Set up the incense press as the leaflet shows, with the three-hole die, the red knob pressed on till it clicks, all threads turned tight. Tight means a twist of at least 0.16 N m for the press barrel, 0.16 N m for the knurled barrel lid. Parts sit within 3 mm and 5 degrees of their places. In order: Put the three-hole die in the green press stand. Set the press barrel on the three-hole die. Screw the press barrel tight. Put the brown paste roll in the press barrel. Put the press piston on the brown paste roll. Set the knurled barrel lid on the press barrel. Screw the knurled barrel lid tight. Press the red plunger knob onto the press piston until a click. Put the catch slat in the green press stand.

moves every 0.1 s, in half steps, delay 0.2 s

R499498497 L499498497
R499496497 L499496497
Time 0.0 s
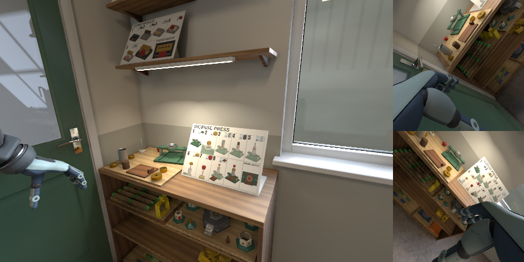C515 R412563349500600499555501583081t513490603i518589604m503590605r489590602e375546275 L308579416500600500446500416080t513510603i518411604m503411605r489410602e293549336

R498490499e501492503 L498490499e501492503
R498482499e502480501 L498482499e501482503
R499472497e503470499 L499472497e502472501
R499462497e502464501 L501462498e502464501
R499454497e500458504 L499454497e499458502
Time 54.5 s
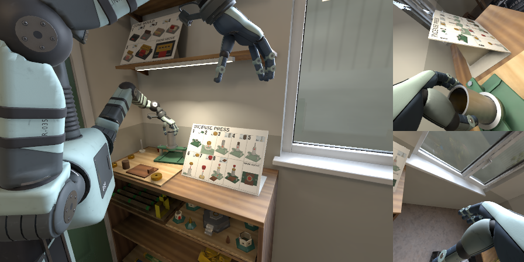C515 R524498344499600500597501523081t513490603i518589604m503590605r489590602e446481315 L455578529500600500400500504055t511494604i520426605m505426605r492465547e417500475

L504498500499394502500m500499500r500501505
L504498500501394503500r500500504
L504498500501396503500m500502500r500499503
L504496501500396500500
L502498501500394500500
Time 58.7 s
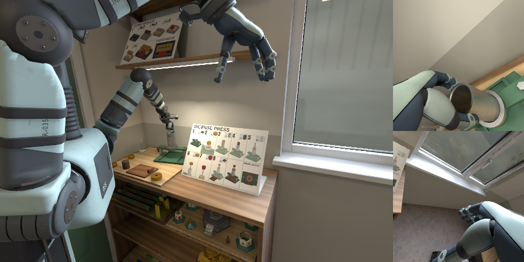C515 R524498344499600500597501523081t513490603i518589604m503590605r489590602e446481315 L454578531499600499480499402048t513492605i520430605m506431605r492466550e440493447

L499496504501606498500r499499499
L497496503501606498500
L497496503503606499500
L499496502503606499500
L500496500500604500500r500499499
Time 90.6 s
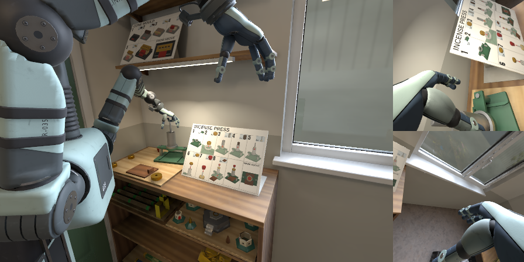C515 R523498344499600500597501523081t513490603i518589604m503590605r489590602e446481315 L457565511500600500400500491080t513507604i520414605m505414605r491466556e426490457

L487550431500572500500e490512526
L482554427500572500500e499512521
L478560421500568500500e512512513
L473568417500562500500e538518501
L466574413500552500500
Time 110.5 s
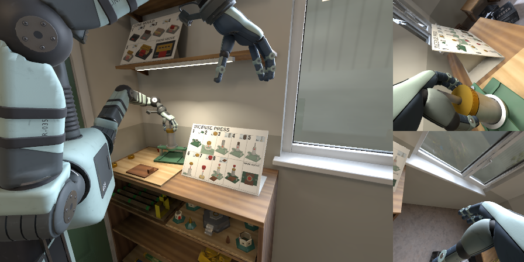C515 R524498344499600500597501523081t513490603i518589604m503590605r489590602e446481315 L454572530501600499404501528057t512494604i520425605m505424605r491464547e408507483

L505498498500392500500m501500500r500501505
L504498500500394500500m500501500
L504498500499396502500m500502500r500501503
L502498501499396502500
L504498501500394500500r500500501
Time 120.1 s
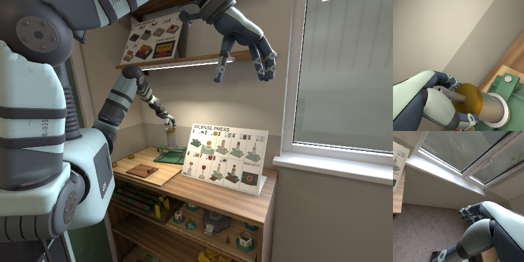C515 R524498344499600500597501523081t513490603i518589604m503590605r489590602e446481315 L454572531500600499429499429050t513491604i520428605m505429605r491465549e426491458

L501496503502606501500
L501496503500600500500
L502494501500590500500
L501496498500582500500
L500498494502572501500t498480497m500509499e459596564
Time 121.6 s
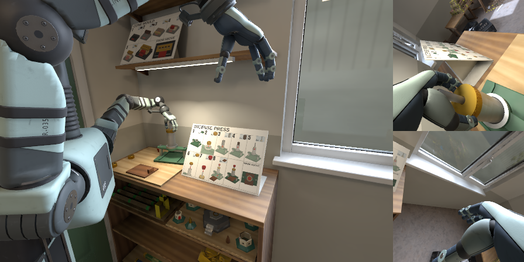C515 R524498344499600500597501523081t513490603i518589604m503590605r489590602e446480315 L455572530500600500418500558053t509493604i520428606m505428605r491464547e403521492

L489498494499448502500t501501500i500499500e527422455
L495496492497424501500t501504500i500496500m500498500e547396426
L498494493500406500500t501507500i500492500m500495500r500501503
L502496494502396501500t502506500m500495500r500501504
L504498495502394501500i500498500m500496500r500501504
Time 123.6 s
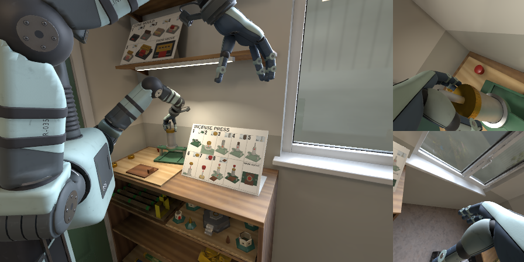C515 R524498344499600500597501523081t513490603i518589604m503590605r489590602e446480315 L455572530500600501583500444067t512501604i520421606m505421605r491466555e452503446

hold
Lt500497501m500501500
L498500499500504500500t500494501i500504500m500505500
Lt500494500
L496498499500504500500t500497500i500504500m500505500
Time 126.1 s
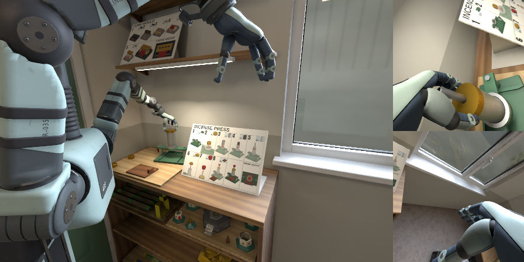C515 R524498344499600500597501523081t513490603i518589604m503590605r489590602e446481315 L455572532499600499401499483049t513492605i521429605m505431605r491465548e416495469

L500496496500584500500
L497500490502570501500
L495498490502544501500
L495498490500518500500
hold
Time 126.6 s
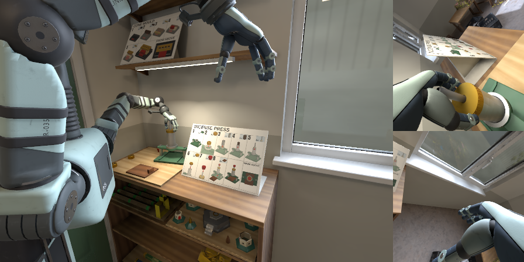C515 R524498344499600499597501523081t513490603i518589604m503590605r489590602e446481315 L456572531500600500418500558049t512492604i520429605m505430605r491464548e404522492

hold
Lt502483498i499509499m501510498r500499499
L495498492499496502500t501493500i499504500m500505500
L490498492499494502500t501500500i501500500m500501500r500501500
L489498494499492502500t501501500i500499500m500499500r500501501
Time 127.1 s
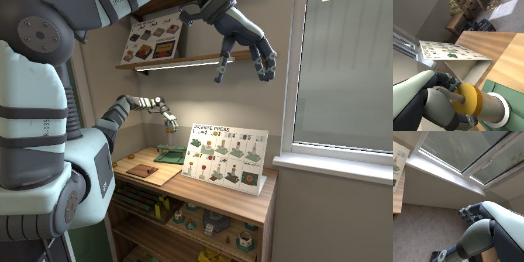C515 R524498344499600500597501523081t513490603i518589604m503590605r489590602e446481315 L456572531500600500419500559050t510492604i520429605m505430605r491464547e403522492

L488500493497472501500e510458480
L488500491497448501500t501501500i499500500e526418454
L493498491497420501500t501502500i500499500m500501500e551394425
L499496491499400502500t500506500i500496500m500499500r500500501e569396406
L503496497502390501500t501508500i500493500m500496499r500501504e574412397
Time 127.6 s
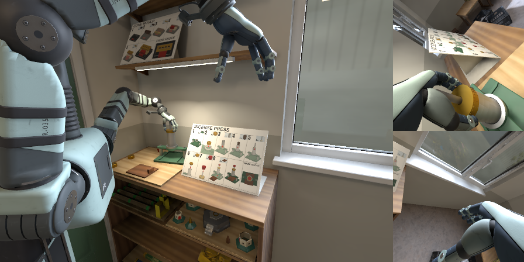C515 R523498344499600500597501523081t513490603i518589604m503590605r489590602e446481315 L454572529500600498404501528056t511493604i520426605m505424605r491465548e408507483

L504498500502390501500t501506500i500495500r500501505
L503498499502392501500i500499500r500501505
L503498499500394500500t501500500r500501504
L504498500499394502500
L504498501499394502500m500501501
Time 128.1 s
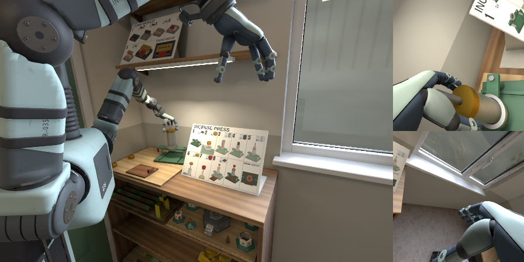C515 R524498344499600500597501523081t513490603i518589604m503590605r489590602e446481316 L455572529500600499418500443067t512501604i520420605m505421605r491466553e423492462

L502498501501394503500
L502498501502394501500
L500498500500394500500
L499498502500394500500
L497498501499394502500
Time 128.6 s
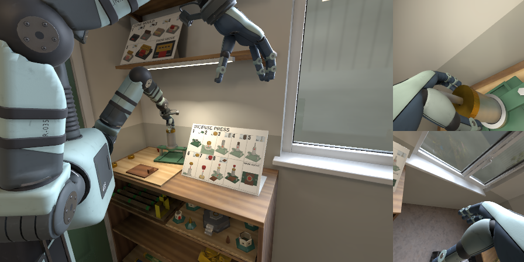C515 R524498344499600500597501523081t513490603i518589604m503590605r489590602e446481315 L456572530501600500510499401066t512500604i520421605m505421606r491467555e445495440

L496500500499396502500
L494500500502412501500
L493500497502432501500
L493498495500462500500
hold
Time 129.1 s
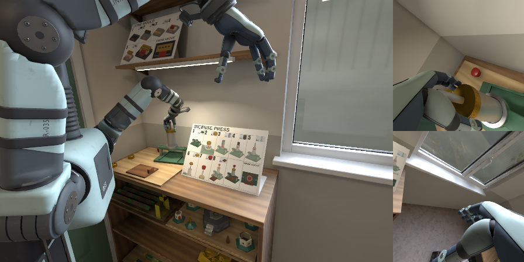C515 R524498344499600500597501523081t513490603i518589604m503590605r489590602e446481315 L455572530500600501581500442066t512500604i520421605m505421606r491467555e452503446

hold
hold
L498498499t500497500i500503500m500501500
L497498501500502500500t500494500i500506500m500505500
L498498499500504500500t500494500i500506500
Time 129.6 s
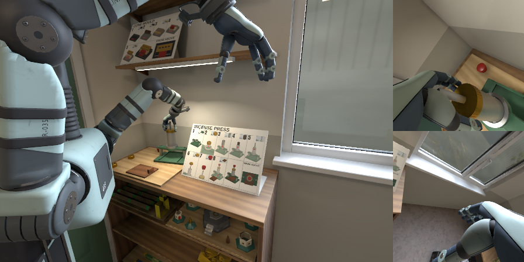C515 R524498344499600500597501523081t513490603i518589604m503590605r489590602e446481315 L455572530500600500584500446065t512500604i520422605m505422606r491467555e452504447

L497498497500504500500t500494500i500506500m500505500
L497498497500504500500t500495500i500506500m500505500
Lt500499500i500502500m501505500
L499498497500504500500i499500500m501505500
L497498497500508500500t500495500i499503500m500501499
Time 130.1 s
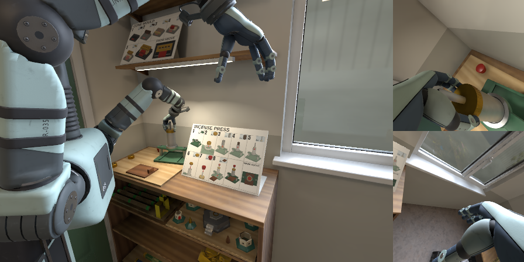C515 R524498344499600500597501523081t513490603i518589604m503590605r489590602e446481315 L455572530500600500583500444053t513494604i520428605m505429606r491467555e452504447

L495498496500528500500t500487500i499506500m500504499r500499498
L496498494501552498500t501480498i500510499m500507498r500500497
L495496496501576498500t500479498m500508499
L494498498500594500500i499511499m500509498r500500498
L496498499500604500500r500500498
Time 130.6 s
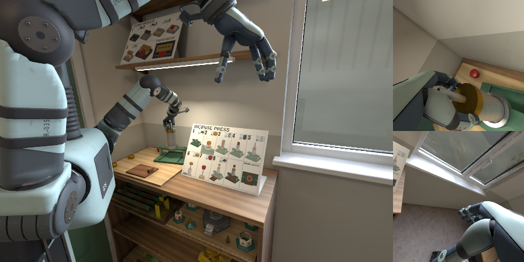C515 R524498344499600500597501523081t513490603i518589604m503590605r489590602e446481315 L454572530500600500557500418050t514492605i520429605m505429605r491466553e450499441

L497496501501606498500r500500498e457468512
L499496502501606498500i499512499r500500498
L499496502501604498500
L499496502501606498500r500499498
L499496502501606498500
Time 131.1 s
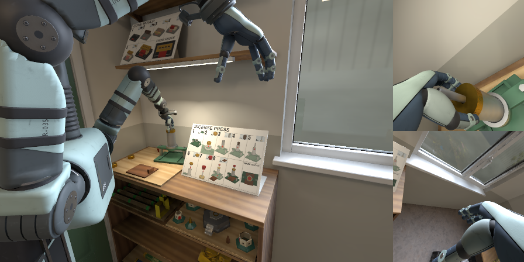C515 R524498344499600500597501523081t513490603i518589604m503590605r489590602e446481315 L454572531500600499467499406050t513492605i520429605m505430605r491466550e437491447

L499496502503606499500
L499496502503606499500m500509499r500499498
L499496502501606498500
L501496503501604498500
L501496503500600500500
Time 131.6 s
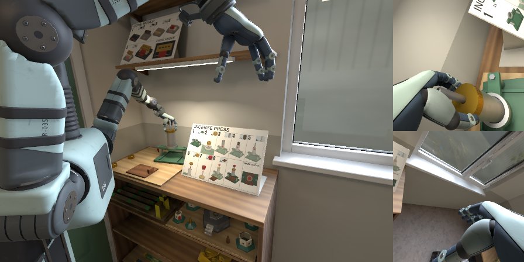C515 R524498344499600500597501523081t513490603i518589604m503590605r489590602e446481315 L455572531500600499404500473050t513492605i520429605m505430605r491465547e417496470

L502496501500594500500
L501496498502582501500
L498500493503568499500t498480497r500499500
L496500492503546499500
L496498494500520500500
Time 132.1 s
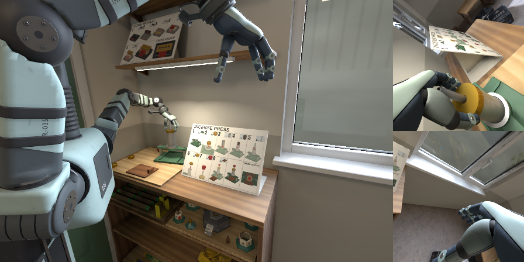C515 R524498344499600500597501523081t513490603i518589604m503590605r489590602e447481315 L456572531500600500414500551050t514492605i520429605m505430605r491464547e405519490

hold
hold
L497498497500500500500
hold
Lt501486499i500507500m500506499
L496498494500498500500t500496500i500502500m500502500
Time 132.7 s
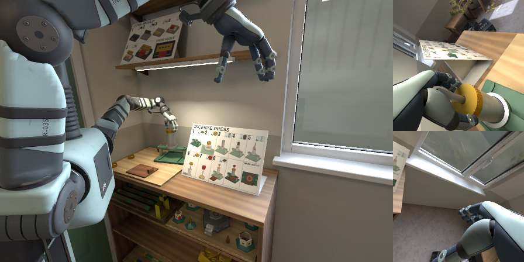C515 R524498344499600500597501523081t513490603i518589604m503590605r489590602e446481315 L456572531500600500419500559050t511492605i520429605m505430605r491464547e404523492

L492498493t500501500i500499500m500499500
L491500495500498500500
L489500496500492500500t501501500
L489500494498472499500t501501500i500499500m501500500e510458478
L489498494497450501500t500504500i500498500m500499500e526420454
L492496493499426502500t500507500i500494500m500495500r500501503
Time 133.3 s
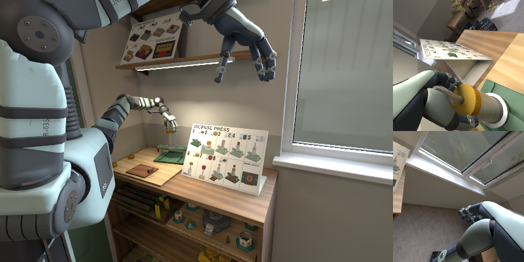C515 R524498344499600500597501523081t513490603i518589604m503590605r489590602e446481315 L455572531500600500416500554054t511493605i520426605m505426605r491464547e404518490

L498496493500408500500t501506500i499493500m500495500r500501504
L504496495502396501500i499496500r500501504
L506498496502394501500i499500500m500499500r500501505
L505498498502396501500m500501500e577456403
L505498498500396500500i500501500r500501503
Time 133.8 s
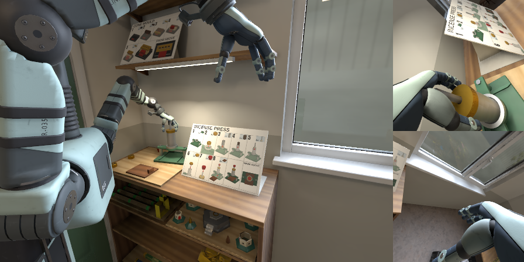C515 R524498344499600500597501523081t513490603i518589604m503590605r489590602e447480315 L454572529500600499402500480068t512500605i520420605m505420606r491465551e420494467

L504496500500396500500r500501502
L504496500500396500500
L504498501500394500500
L502500501499394502500
L499498502499394502500
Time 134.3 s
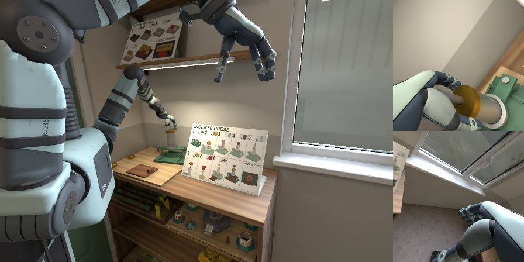C515 R524498344499600500597501523081t513490603i518589604m503590605r489590602e447481315 L455572530500600499451500413067t512500605i520421605m505421606r492466555e436491449

L499498502500396500500
L496500500502410501500
L492500499502430501500
L493498497500460500500
L496498499
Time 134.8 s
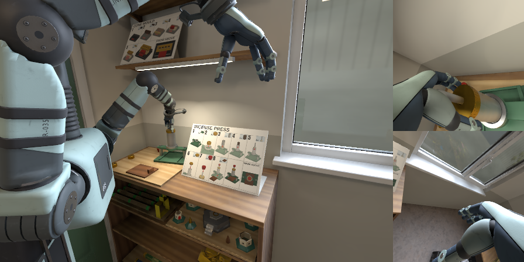C515 R524498344499600500597501523081t513490603i518589604m503590605r489590602e446481315 L456572530500600500541500409067t512500605i520421605m505421606r491467555e450499440

L498498499500498500500
hold
Lt500499500i500503500m500501500
Lt500496500i500506500m500504500
L496500499500502500500t500495500i500506500m500505500
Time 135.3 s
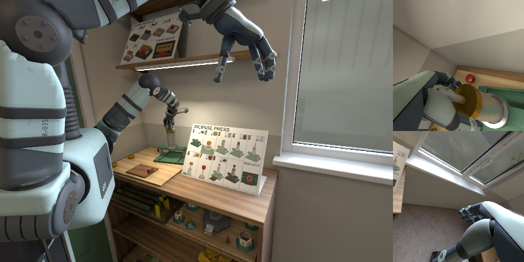C515 R524498344499600500597501523081t513490603i518589604m503590605r489590602e446481315 L455572530500600500557500418066t512500605i520421605m505421606r491467555e451500441

L496500499500504500500i500506500m500505500
L499498497500504500500t500496500i500506500m500505500
L499498497500504500500t500496500i500502500m500505500
L499498497t500496500m500505500
L499498497500504500500t500501500m500502500
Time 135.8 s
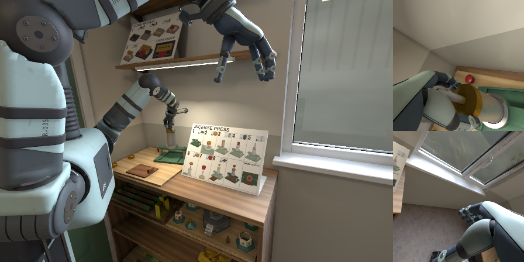C515 R524498344499600500597501523081t513490603i518589604m503590605r489590602e446481315 L455572530500600500555500416054t512495605i520428605m505428606r491467555e451500441

L497498497500506500500t500494500i500504500m500503499
L495496496500524500500t500486499i500508500m500506498r500500498
L495496496500550500500t501479498i500511500m500509498
L496496499501576498500t500481498r500500497
L496496499501594498500t500480497i499512499m500510498
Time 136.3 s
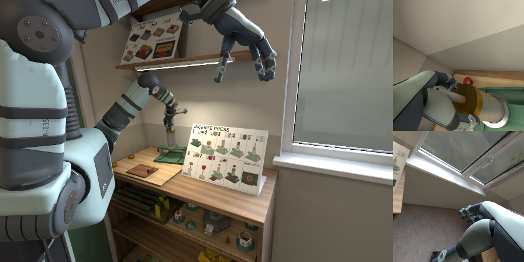C515 R524498344499600500597501523081t513490603i518589604m503590605r489590602e446481315 L455572530500600500537500407051t513493605i520429605m505430605r492466554e449498440

L497496501501602498500t500481498r500500498
L499496502500604500500r500500498
L500496500501594498500r500500498
L501496498501580498500
L501496498500572500500t496480498m501508499r500499498
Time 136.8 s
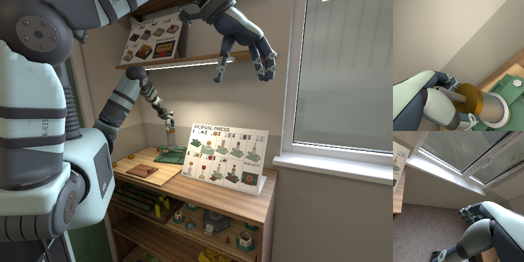C515 R523498344499600500597501523081t513490603i518589604m503590605r489590602e446481315 L454572531500600499453500412050t516493605i519429605m504431605r492466551e434491450

L503496497502568501500
L500498496500498500500t495481497r500499498
Lt493480497
hold
L499498497t499481497r500499499
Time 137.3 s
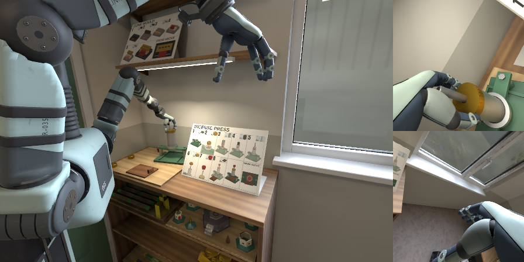C515 R524498344499600500597501523081t513490603i518589604m503590605r489590602e447481315 L455572531500600499432499426049t512492605i520430605m505431605r491465548e428490455

L496498499500500500500
Lt501483498i500510499
Lt500492500i500504500m500503500
L499496497t499500500i499500500m499500500r500501501
Lt499501500i499499500m500499500
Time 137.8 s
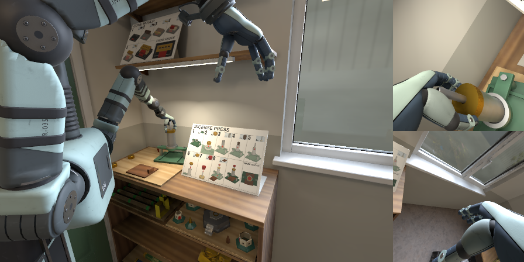C515 R524498344499600500597501523081t513490603i518589604m503590605r489590602e446481315 L455572531500600500433500426050t511493604i520429605m505431605r491464547e428490455

Lm500499500
Lt499500500i500499500m500499500
L499496497t500501500i500498500m500498500
Lt500505500i500494500m500493500r500500501
L499496497t501508500i500492500m501491500r500501504
L497488497t501506500r500501505
L497476497t501503500r500501505
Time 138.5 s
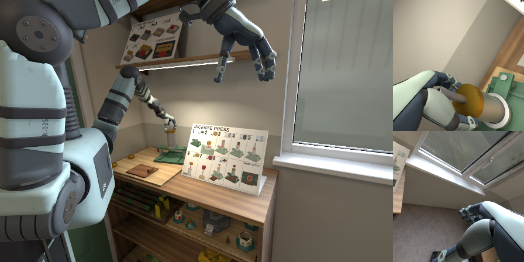C515 R524498344499600500597501523081t513490603i518589604m503590605r489590602e446481315 L455572531500600499433499426057t511496605i520425605m504427606r491465548e428490455

L497450497t501500500
L497424497t501500500r500500502
L487436512500504500500
L469474533500508500500
L455522554500512500500r500500501
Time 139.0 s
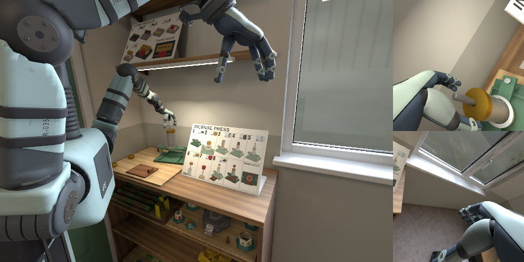C515 R524498344499600500597501523081t513490603i518589604m503590605r489590602e446481315 L454560531500600500432500426069t512502605i520419605m505420605r492467555e424487452

L449556562500518500500
L444576565500522500500
L445580561501524498500
L449580558503524499500
L449580556503526499500
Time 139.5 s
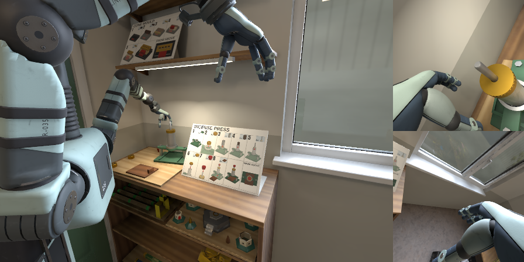C515 R524498345499600500597501523081t513490603i518589604m503590605r489590602e447481315 L442571546500600499422499437069t512502605i520419605m505420605r492467556e413498473

L449580556502524501500
L452582555500522500500
L458576549501518498500
L464568540501514498500
L476548525502510501500
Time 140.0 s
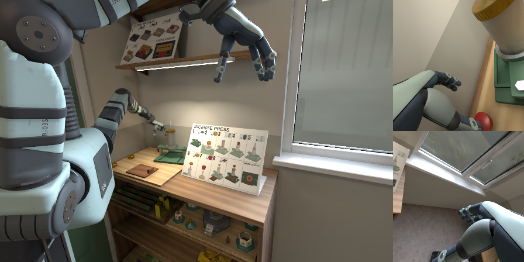C515 R524498344499600500597501523081t513490603i518589604m503590605r489590602e447481315 L429593562500600499410499456069t512502605i520419605m505420605r492467556e398523492

L485530512
L492512504
hold
hold
L499498497
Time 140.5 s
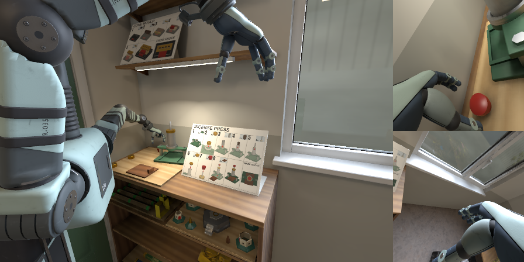C515 R524498344499600500597501523081t513490603i518589604m503590605r489590602e447481315 L425603567500600500408500461069t512502605i520419605m505420605r492467556e394535496

Li500501500
L501512496t500496500i500504500m500504500
L503532497t500495500i500505500m500505500
L503546497i500505500m500505500
L503550499t500496500i500505500m500505500
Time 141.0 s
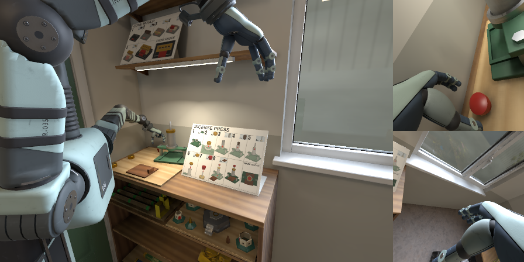C515 R524498344499600500597501523081t513490603i518589604m503590605r489590602e447481315 L425605567500600500408500461065t512500605i520422605m505422605r492467556e394537496

L501542498t500496500i500505500m500505500
L499528497t500496500i500505500m500505500
L500510496t500496500i500505500m500505500
L498502495t500496500i500505500m500505500
Lt500496500i500505500m500505500
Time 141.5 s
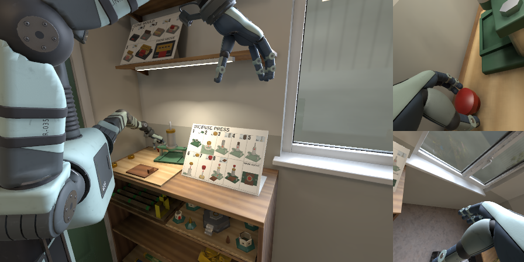C515 R524498344499600500597501523081t513490603i518589604m503590605r489590602e447481315 L426616568500600500408500461051t512494605i520430605m505430605r492467556e394543497

Lt500496500i500505500m500505500
Lt500496500i500505500m500505500
Lt500496500i500505500m500505500
Lt500498500i500501500m500501500
Lt501484498i500506499m500507498r500499498
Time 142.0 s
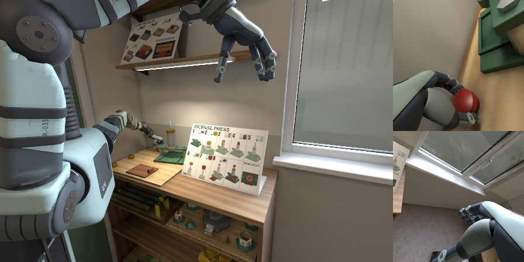C515 R524498344499600500597501523081t513490603i518589604m503590605r489590602e447481315 L426616567500600500408500461040t512489605i520437605m505437606r492467556e394543497

Lt502470493i499512497m500513495r500500497
Lt503464489i498517496m500517494
Lt503466489m500517494r500500498
L499496497t504464488i498519495m500519493r500500498
Lr500500498
Lm499519493r500500498
hold
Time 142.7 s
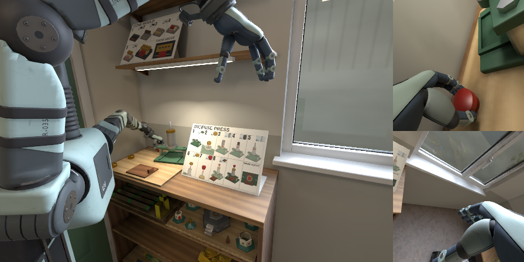C515 R524498344499600500597501523081t513490603i518589604m503590605r489590602e447481315 L426616567500600500408500461036t512486605i520438605m506438605r492466552e394543497

L499490497r500499498
L500478496
L497458490501494498500
L492440482501484498500t504464487r500499498
L482424463500474500500e543392471
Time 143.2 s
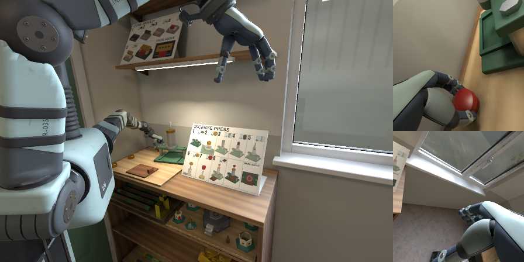C515 R524498344499600500597501523081t513490603i518589604m503590605r489590602e447481315 L426615568500600500408500461036t513487605i520438605m505438605r491465549e394542497

L472414443499468502500e559376456
L467410428500466500500e558378441
L468416420500466500500
L474420414498470499500
L485422413498474499500
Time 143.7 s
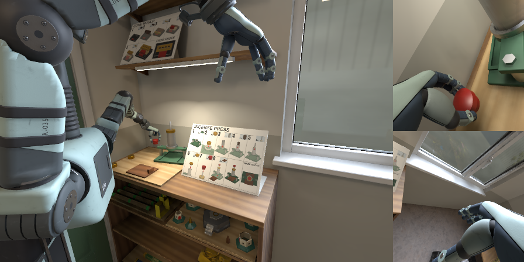C515 R524498344499600500597501523081t513490603i518589604m503590605r489590602e447481315 L420593555500600501421501438036t513486605i520438605m505438605r491464547e408508484

L501420417498478499500
L517416421497480501500
L537414430497484501500
L555414444497486501500
L570420462497488501500
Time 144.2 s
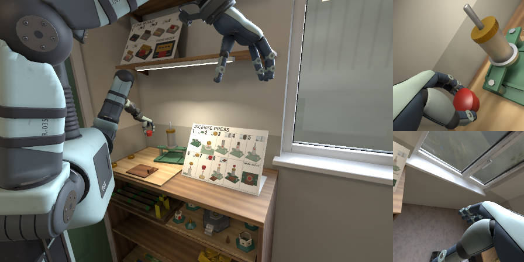C515 R524498344499600500597501523081t513490603i518589604m503590605r489590602e447481315 L420571534500600501437501422036t513486605i520438605m505438605r491464547e421489459

L580426479500490500500
L590432493500492500500
L592440504
L585454512498498499500
L569466515
